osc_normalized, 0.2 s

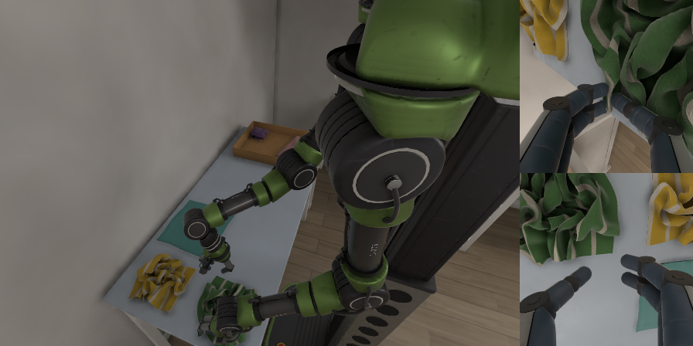R 421 153 929, 14 0 -99, 99 0 14, 34, tips 0 -26 146, 12 25 147, -12 25 146. L 390 314 833, 70 5 -71, -71 -5 -70, 1, tips 0 13 144, 12 -5 147, -12 -3 147. Base. Camera 121 512 1760, 27 -70 -66, -94 -35 0

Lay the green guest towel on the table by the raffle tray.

[0.000, 0.006, -0.090, 0.000, 0.000, 0.000, 0.46, 0.000, 0.000, 0.000, 0.000, 0.000, 0.000, 0.000, 0.000, 0.000, 0.000, 0.000, 0.000, 0.000, 0.000, 0.000, 1.00, 0.000, 0.000, 0.000, 0.000, 0.000, 0.000, 0.000, 0.000, 0.000, 0.000, 0.000, 0.000]
